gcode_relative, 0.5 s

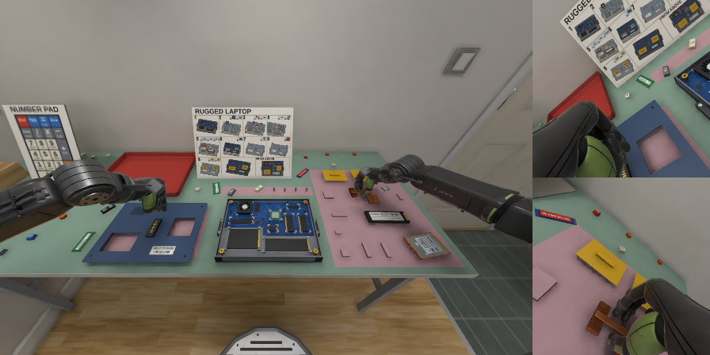R 600 -382 806, -1 0 -100, 100 1 -1, 21, tips 15 29 124, 24 65 125, 6 65 125, -10 40 66, -21 39 60. L 427 300 911, -3 2 -100, -100 0 3, 0, tips 21 -44 80, 17 -48 125, 6 -43 75, -10 -40 66, -22 -39 60. Base. Head 0 42. Camera 106 0 1322, 74 0 -67, 0 -100 0

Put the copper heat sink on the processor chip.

T1 G91 G1 X0.7 Y-0.5 Z0.0 A0.0 B0.0 C0.0 S11.3
T1 M100 (thumb) -0.1 5.3 -0.3
T1 M100 (index) 0.3 -5.2 -0.7
T1 M100 (middle) 0.0 -4.2 -0.7
